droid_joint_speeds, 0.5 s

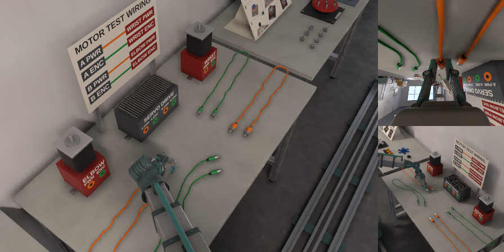R joints 29 79 79 69 -35 -59 66, 590 -427 37, 8 -61 -79, 99 14 0, 19. Torso joints 648. Base. Camera 111 112 1152, 37 -51 -77, -81 -58 0

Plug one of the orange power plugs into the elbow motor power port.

[-0.08, 0.01, -0.067, -0.066, 0.60, 0.46, -1.24, 1.00, 0.000, 0.000, 0.000, 0.000]
